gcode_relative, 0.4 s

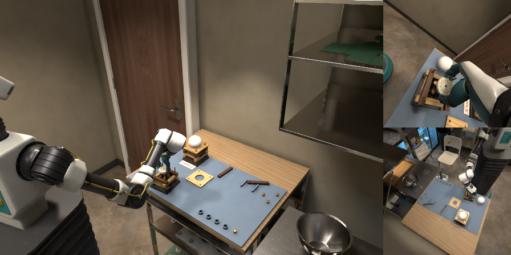R 525 -270 113, 0 0 -100, 40 92 0, 46, tips 14 15 124, 23 75 125, 6 77 125, -10 43 56, -22 42 51. Base. Camera -488 -860 983, 81 34 -48, 36 -93 -5

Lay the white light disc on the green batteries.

G91 G1 X-2.9 Y-0.4 Z-7.6 A-0.3 B0.4 C0.0 S31.2
